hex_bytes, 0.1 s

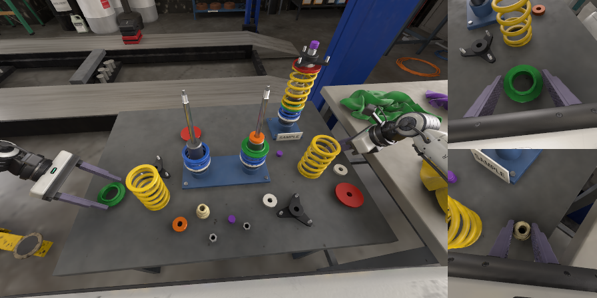R 407 540 424, -27 87 41, 83 0 55, 36. L -363 536 242, 71 71 -5, -7 0 -100, 83. Base. Head -3 52. Camera 1280, 0 79 61, 100 0 0

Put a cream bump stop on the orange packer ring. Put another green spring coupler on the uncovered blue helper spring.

800800800800800800DE48008008008008008006C2800800800800800
